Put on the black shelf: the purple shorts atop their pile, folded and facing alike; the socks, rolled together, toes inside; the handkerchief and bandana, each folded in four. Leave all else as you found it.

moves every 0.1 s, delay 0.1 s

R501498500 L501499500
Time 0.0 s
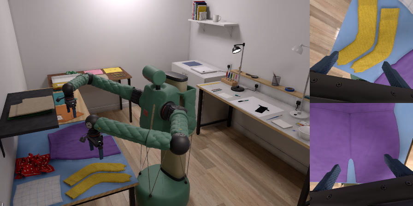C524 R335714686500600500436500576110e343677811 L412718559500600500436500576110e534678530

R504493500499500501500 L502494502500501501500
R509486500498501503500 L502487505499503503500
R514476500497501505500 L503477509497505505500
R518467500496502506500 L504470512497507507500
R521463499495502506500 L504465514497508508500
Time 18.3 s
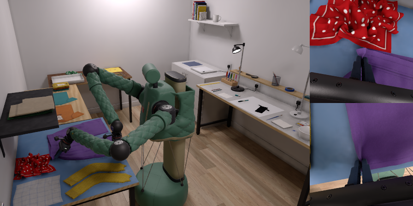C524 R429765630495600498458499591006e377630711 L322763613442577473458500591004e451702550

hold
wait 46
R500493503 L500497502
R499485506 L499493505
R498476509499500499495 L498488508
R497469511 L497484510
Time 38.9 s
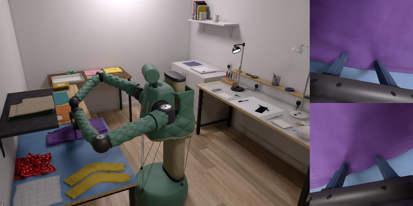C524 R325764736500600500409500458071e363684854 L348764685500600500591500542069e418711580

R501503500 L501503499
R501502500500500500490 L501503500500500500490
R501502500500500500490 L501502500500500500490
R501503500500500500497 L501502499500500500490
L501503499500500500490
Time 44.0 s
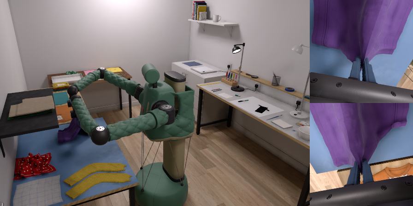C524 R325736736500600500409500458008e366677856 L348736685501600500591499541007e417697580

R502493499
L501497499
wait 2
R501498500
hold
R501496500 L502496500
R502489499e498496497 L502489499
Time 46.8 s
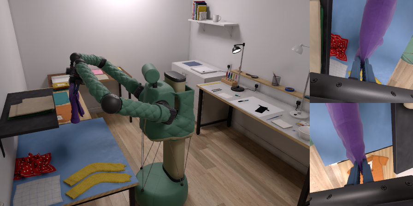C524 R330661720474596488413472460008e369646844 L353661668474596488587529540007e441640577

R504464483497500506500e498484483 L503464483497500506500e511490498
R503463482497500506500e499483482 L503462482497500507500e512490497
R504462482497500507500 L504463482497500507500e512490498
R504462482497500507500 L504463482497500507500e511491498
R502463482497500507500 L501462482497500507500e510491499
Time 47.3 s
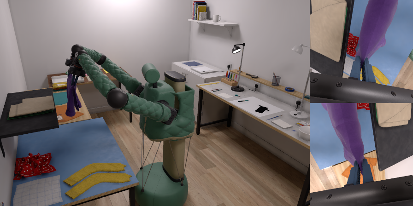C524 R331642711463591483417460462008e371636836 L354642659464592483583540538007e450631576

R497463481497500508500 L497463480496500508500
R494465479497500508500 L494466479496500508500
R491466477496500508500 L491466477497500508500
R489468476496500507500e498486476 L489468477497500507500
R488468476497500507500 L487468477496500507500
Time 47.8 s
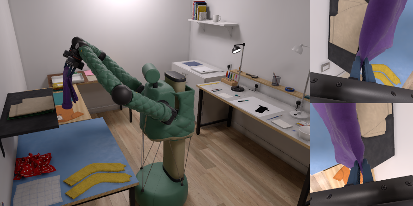C524 R329623700452585478423447464008e371627827 L352623649452585478577553535007e456626575

R488469477497500508500 L487469477496500508500e502495502
R487470477497500508500 L486470477497500508500e502496502
R487471478497500507500 L487471477497500507500e500498502
R489476481497500506500 L489477481497500506500e498500502
R493484487498500504500 L493484487498500504500
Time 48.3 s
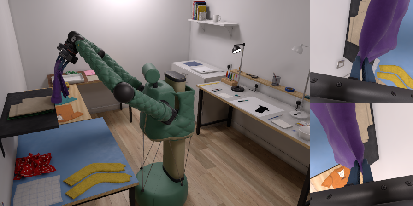C524 R321608688442577473430436467008e372619815 L344608636442577473571563532007e459623576

R497491494 L497491494
hold
hold
hold
L502499499500500501500
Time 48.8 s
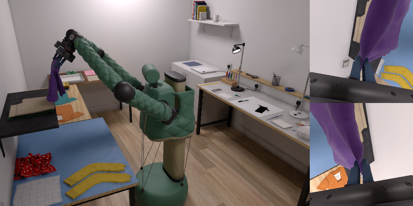C524 R319604684440575472432434468008e372618811 L341604633440575472569566531007e459622577

L502499499
hold
hold
hold
hold
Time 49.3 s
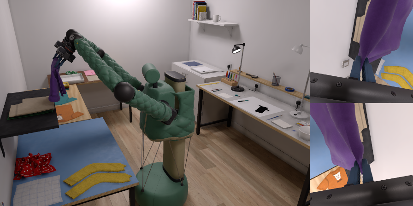C524 R319604684440575472432434468008e372618811 L341604633440575472568566531007e459622576

hold
hold
hold
hold
hold
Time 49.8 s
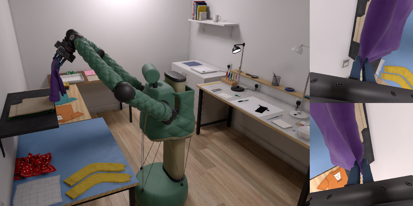C524 R319604684440575472432434468008e372618811 L341604633440575472568566531007e459622576

hold
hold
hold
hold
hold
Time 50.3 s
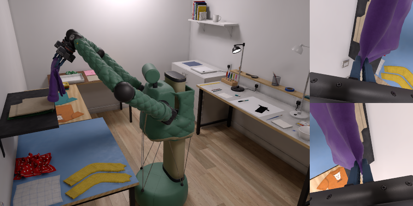C524 R319604684440575472432434468008e372618811 L341604633440575472568566531007e459622576

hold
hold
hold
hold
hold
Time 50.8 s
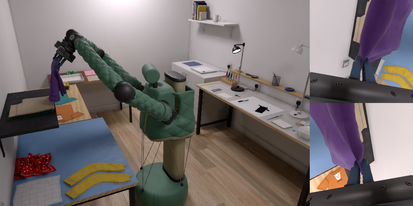C524 R319604684440575472432434468008e372618811 L341604633440575472568566531007e459622576

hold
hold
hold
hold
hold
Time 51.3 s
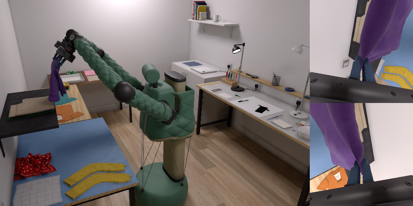C524 R319604684440575472432434468008e372618811 L341604633440575472568566531007e459622576

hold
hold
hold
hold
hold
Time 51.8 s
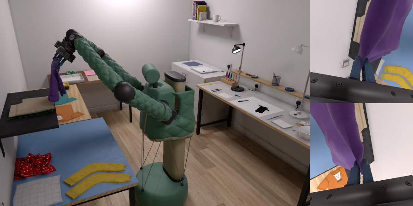C524 R319604684440575472432434468008e372618811 L341604633440575472568566531007e459622576

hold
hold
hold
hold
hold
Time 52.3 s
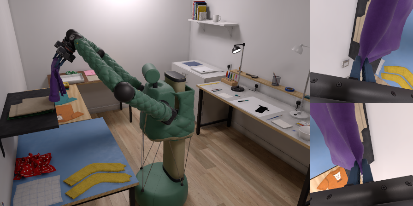C524 R319604684440575472432434468008e372618811 L341604633440575472568566531007e459622576

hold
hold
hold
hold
R498498496 L497497496
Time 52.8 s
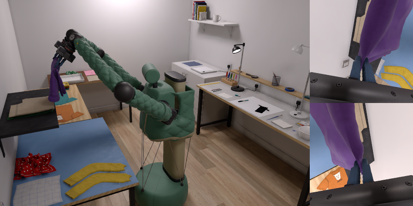C524 R319604684440575472432434468008e372618811 L341604633440575472568566531007e459622576

R492497492499500502500 L492496492499500502500
R485496488 L486497488
R481495485499501502500e493500479 L481496485499500502500
R480496483499500502500e494500478 L479496484499500503500
R480496484499500503500e493502478 L480496484499500503500
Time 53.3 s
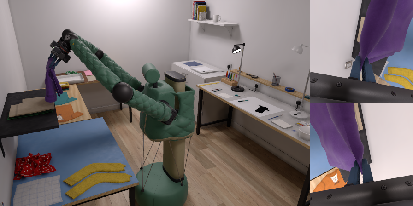C524 R311603678438573471434432470007e370618806 L333603627438573472567568530007e457623577

R479496485499500503500e491503477 L480496484499500503500
R479495485499500503500 L479496485498500503500
R479496486499500503500 L478497486498500503500
R479497486499500503500 L478497486499500503500e485505508
R478497486498500503500 L478496486499500503500e485504509
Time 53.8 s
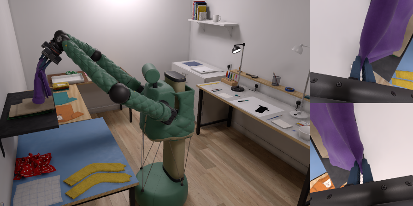C524 R297602669435570470437428470007e367618795 L320602618435570470564571528007e451625580

R478496487 L479497487499500503500e484506509
R478496488499500503500 L478498488499500503500e481506510
R477498488499500503500 L477498488499500503500
R477498488499500503500 L476497489499500503500
R477498489e493506475 L477498489498500503500
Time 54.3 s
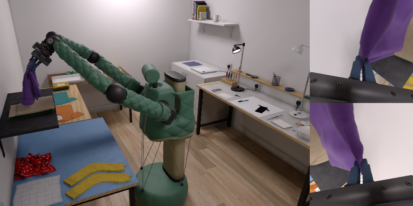C524 R285602663433567469439426472007e365619787 L308602612433567470561574528007e446626583

R476498489499500502500e494506474 L477498489498500503500
R478499489498500503500e492508474 L478499489
R477500489e492510473 L477500489499500503500
R477499489499500503500 L477500489
R477500489499501503500 L477500488499500503500
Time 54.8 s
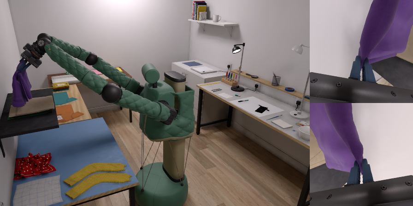C524 R272602657431564468442424473007e363621777 L294602606430564468559577526007e439628589

R478501489499501503500 L477501490499500503500
R477501489499500503500 L477501489498499503500
R478502489498500503500 L478502489498500503500
R478505490e495512469 L479504490499500503500e479510520
R479506490499500503500 L479507490499500503500e479511520
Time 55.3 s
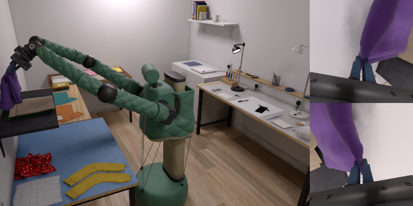C524 R258604651428561467445421475007e361625766 L280604600428561467556579525007e430631596

R482510491499500503500 L482510491498500503500e480514515
R485515493499500503500 L485516492498500503500e482517508
R491521495499500503500 L491521495499500503500e488518498
R498523498 L498523498499500503500e494518489
R504523501499500502500 L505523501499500503500
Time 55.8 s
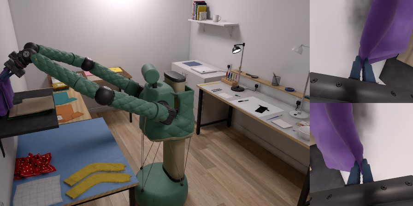C524 R249614647426557466448418476007e359629762 L272614596426558466553582523007e426636598

R509521503498500503500 L509522503499500503500
R514519506498500503500 L514518505499500503500
R519515508499500503500 L519515508499500503500
R521513509499500503500 L522514509499500503500
R522513509498500503500e496507518 L522513509498500503500
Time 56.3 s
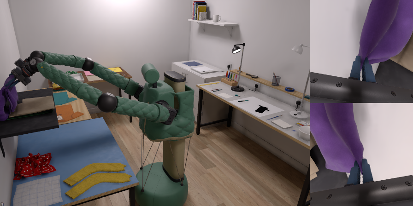C524 R255625649423553465452415478007e355633775 L278625599423553465548585522007e433641584

R522513509498500503500e497506519 L522513509498500504500e510509483
R521511509499500503500e497506516 L521511509499500504500e510508485
R518508508499500503500e497507510 L518508507e506508490
R514505506e498506506 L514505505499501501500
R508501503 L508501502499500501500
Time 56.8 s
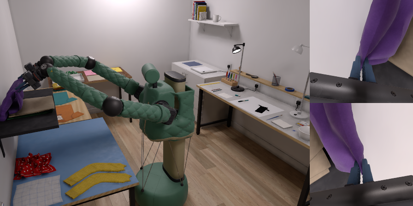C524 R266631654420547464457412480007e356633789 L288631603420548463544588520007e442643574

L504499501500500501500
hold
hold
hold
hold
R505499502499500501500 L505499502
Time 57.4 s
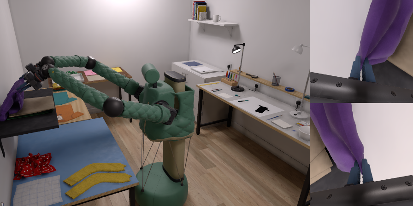C524 R266632654420547463457412480007e356633790 L289632603420547464543588519007e443644573

R509502504499500502500 L509502503499500502500
R514504506499500503500 L514505505498500503500
R517506507498500504500 L517507506498500504500
R518508507498500504500 L518508508498500505500
R517509508498500504500 L518509507499500505500
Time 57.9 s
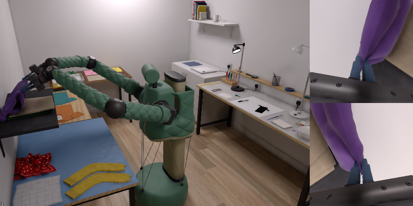C524 R271634657418543463461410482007e356634796 L294634606418544463540590517007e447645569

R517510507498500504500 L517510507499500504500e505507492
R517511507498500504500 L517510507498500504500
R517510507499500504500e498506508 L517509508498500504500
R517510507499500504500e499506508 L517510507498500504500
R516510507498500504500e498508508 L517511506498500504500
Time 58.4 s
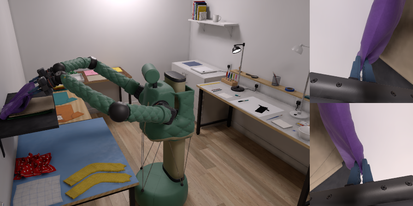C524 R280640661415536461467407485007e356637804 L302640610415536462533593515007e453647563

R516512507498500504500 L516512507498500503500
R516512507498500503500 L515512507499500503500
R516513507499500503500 L516512506499500504500
R515512506499500504500 L516512506498500504500
R515512506498500504500 L515512506498500504500
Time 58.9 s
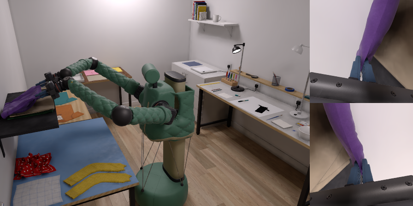C524 R288647664413529460473404488007e357640811 L311647613413529461527596512007e457651558

R515512506498500503500 L515512506499500503500
R515513506499500503500 L515513506499500503500
R514513506499500503500e497508503 L515513506498500503500e501508495
R514513506498500503500 L515513506498500503500
R515513506498500503500 L515512506499500504500
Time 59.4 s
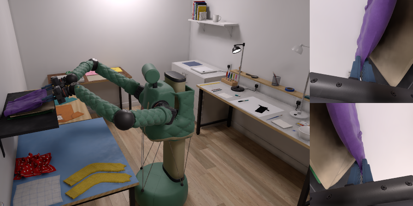C524 R295655668412523459479403490007e356645816 L318655617411523460521597509007e460655555

R514513506499500503500 L514513505499500503500
R511510505 L511511504499500502500
R509507504499500502500 L509508503499500502500
R506503502
L503500501
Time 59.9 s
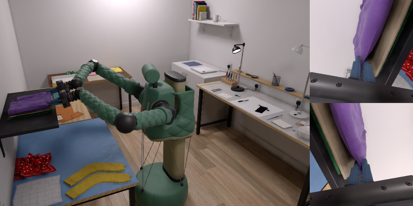C524 R301662671411518459484402493007e355649820 L324662619410518460517598507007e462659552

hold
hold
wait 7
R503498501 L503498501
R505498502500500500509 L505498501500500500509
L505497501
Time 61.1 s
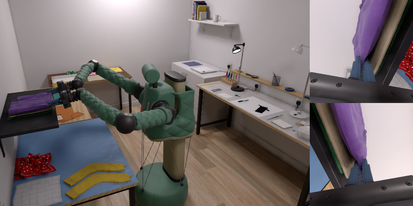C524 R302662671411517459484402493007e355649820 L325662619410518460517598507007e462659552

R504497501500500500517 L503497501500500500517
R503497500 L502497501
R501497500 L501497500
hold
R502498500 L502498500
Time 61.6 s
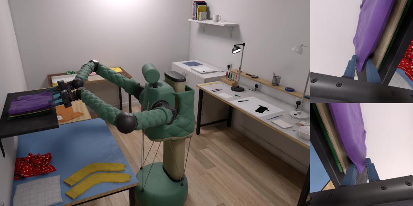C524 R303661671411518459484402493024e355649820 L325661620410518460517598507024e463659552

R506498501 L505498502
R509497503500500500504e500499499 L509497504500500501504
R514496506e502498501 L514496505e502499500
R517495508e502499503 L517496507
R518495508 L518496508
